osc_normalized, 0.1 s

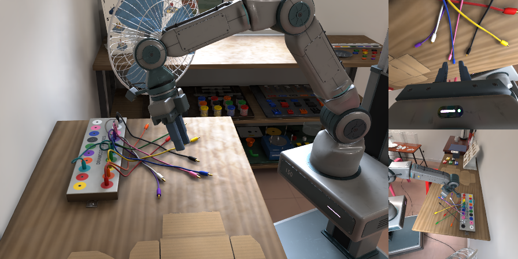R 568 -33 79, -22 32 -92, -68 -73 -8, 27. Camera 869 646 545, -38 -78 -50, -90 43 2

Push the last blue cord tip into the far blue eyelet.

[-0.061, 0.076, -0.030, 0.103, 0.137, -0.049, 0.02]
